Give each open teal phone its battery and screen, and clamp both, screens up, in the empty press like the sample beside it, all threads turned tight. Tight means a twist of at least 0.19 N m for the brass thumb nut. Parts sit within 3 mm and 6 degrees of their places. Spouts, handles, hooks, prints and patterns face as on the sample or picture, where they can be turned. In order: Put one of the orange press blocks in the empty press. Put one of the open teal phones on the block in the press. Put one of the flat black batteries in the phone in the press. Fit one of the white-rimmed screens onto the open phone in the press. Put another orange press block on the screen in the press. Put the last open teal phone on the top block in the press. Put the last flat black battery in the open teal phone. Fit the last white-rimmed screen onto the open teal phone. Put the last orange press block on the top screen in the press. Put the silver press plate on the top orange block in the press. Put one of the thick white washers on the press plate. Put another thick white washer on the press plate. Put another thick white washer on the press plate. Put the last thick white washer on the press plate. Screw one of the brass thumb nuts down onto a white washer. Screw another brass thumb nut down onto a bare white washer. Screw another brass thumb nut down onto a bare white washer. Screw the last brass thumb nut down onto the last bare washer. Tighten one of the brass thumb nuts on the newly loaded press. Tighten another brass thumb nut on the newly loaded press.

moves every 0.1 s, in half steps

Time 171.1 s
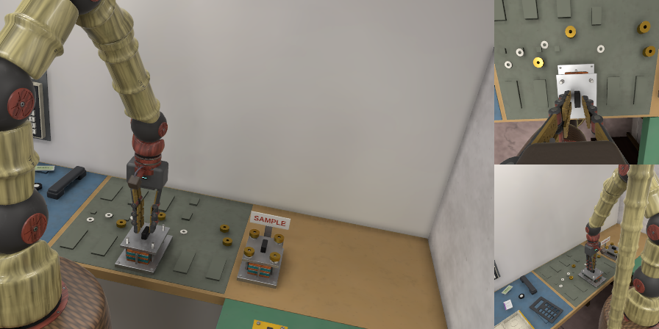C527 R458694532501600501599499484023e431541477

R475432525500492500500
R465432537500488500500
R451450552500484500500
R441478562499482502500
R434516572499480502500
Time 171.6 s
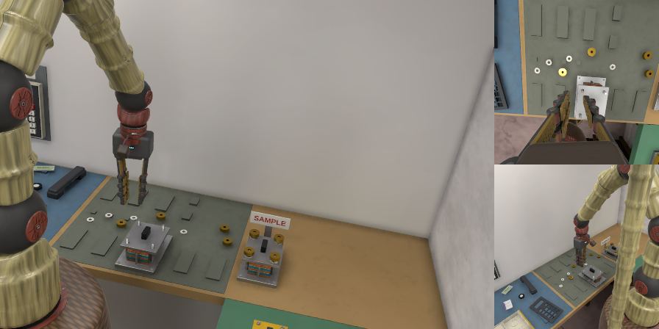C527 R446683546501600500600499497028e425538475

R431548578501478503500
R431572575501476503500
R437582569502478501500
R448576555502482501500
R459562540503486502500
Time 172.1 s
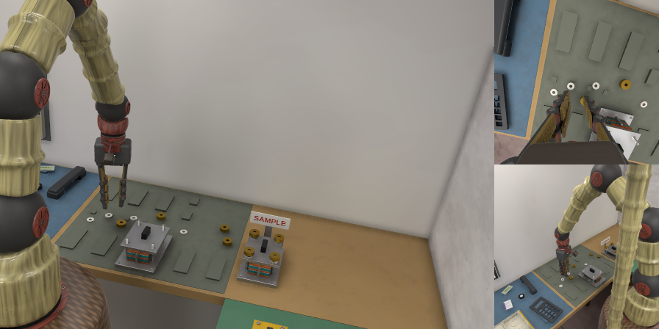C527 R430702564501600499599499515028e421549498

R473542525503492502500
R484526514502496501500
R494510506502498501500
R499502502
hold
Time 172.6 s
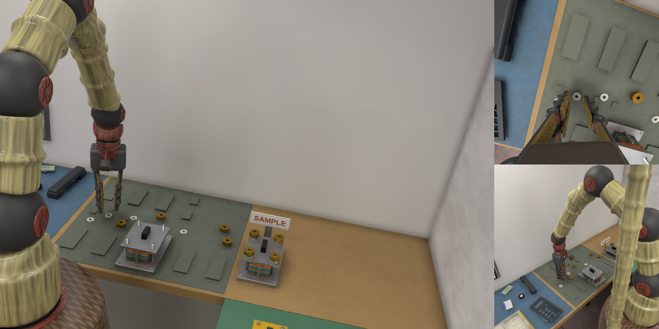C527 R426707567500600500598500518028e420554504

hold
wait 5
R499500497
R499508497
R501518498
R501522498
